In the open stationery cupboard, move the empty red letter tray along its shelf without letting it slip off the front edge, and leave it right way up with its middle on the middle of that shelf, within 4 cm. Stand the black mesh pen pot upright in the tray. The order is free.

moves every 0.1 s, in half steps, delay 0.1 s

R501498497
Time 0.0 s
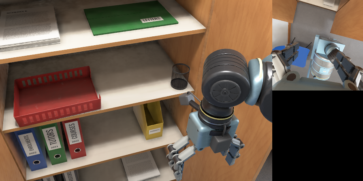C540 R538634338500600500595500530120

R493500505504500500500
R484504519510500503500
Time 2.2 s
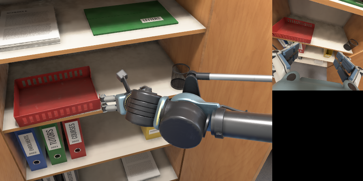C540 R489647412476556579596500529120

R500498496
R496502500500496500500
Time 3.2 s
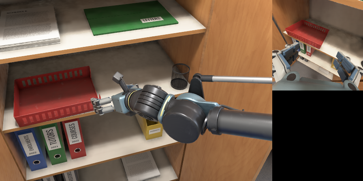C540 R477655420447552567579503561120

R459522528504462505500
R459522528504464505500
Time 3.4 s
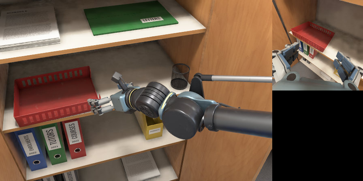C540 R472658423437550559570504571120

R461522527503464507500
R461520527502464506500
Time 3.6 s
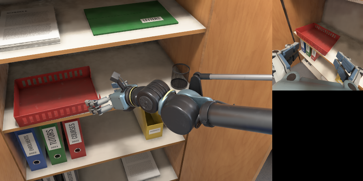C540 R468660427429548551560505580120

R464518529502462506500
R464518530502462506496
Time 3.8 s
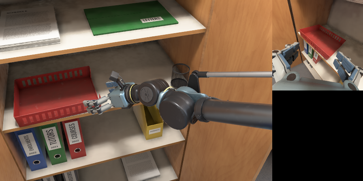C540 R464663430422546542549505587120

R469516531505462507500
R471516532505462507485
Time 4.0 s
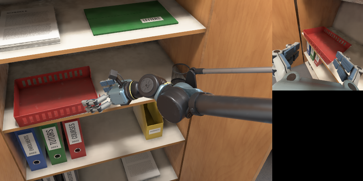C540 R460665433416544531537505593116

R476514533502462506500
R479512534502462506482
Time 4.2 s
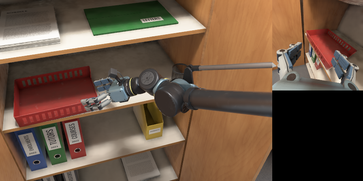C540 R458667437411542519523504597104

R480510533505462507500
R483510534505462507482
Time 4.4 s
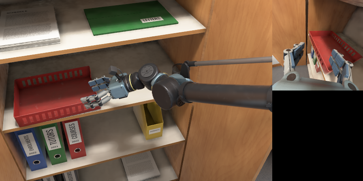C540 R456668440408540507510504599090

R487508533502462506500
R489506534502464506484
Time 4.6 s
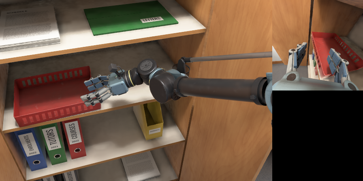C540 R454669444407537495496502600077

R489506534502466506500
R491506527501470504493
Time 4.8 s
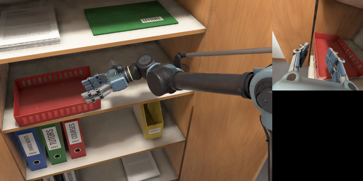C540 R453670448408536483483501598065

R493504520501478504500
R495500510501486502500
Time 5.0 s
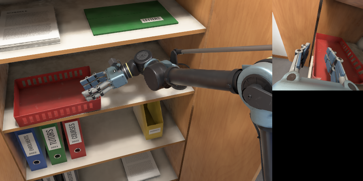C540 R452671451410535474473501596060

hold
hold
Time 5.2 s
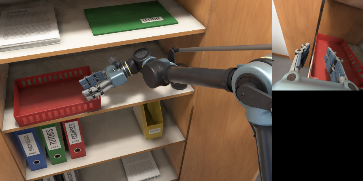C540 R451672452411534470468500595060

hold
hold
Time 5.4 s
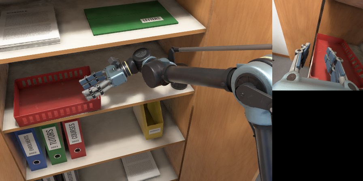C540 R451672452411534470468500595060

hold
hold
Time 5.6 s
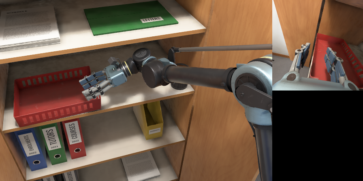C540 R451672452411534470469500595060

R501496497
hold
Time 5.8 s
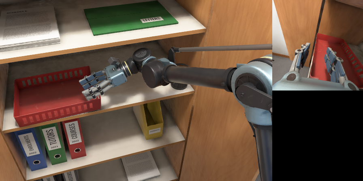C540 R451672452411534470469500595060

R501496497
hold
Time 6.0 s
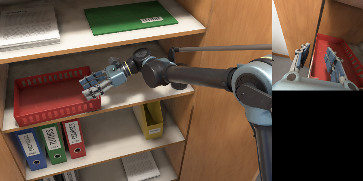C540 R451671452411534470469500595060

hold
R488510492503500497494
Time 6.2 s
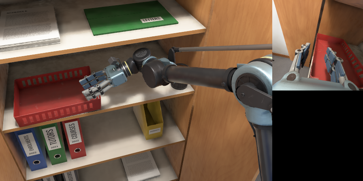C540 R451671452411534470469500595060

R475524486503500492484
R463538480506498487500
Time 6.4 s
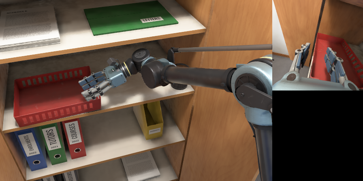C540 R450673451411536471469500595060

R457546478504498483474
R455550476506500483500
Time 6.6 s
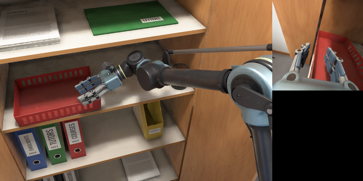C540 R446678449414541471468500595060

R455550476506500483468
R463542480505498485500
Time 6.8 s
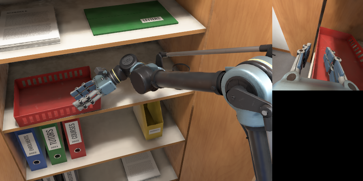C540 R441683447416547472468500595043

R471532485504500488500
R484516491
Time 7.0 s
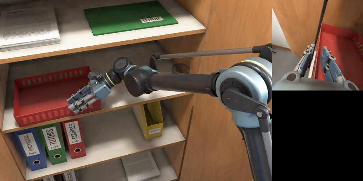C540 R437688445419551472467500594028

hold
hold
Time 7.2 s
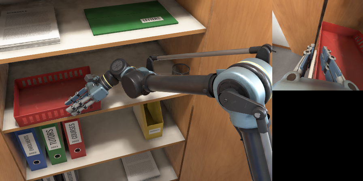C540 R435689444420553473468500595028

R501496497500498500472
hold
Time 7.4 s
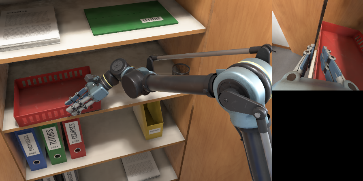C540 R436689444420553473468500595028

R499498498500500500500
hold
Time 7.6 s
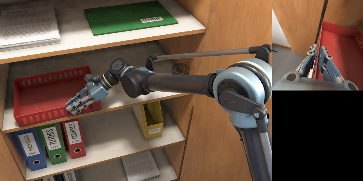C540 R436689444420553472467500594004

hold
hold
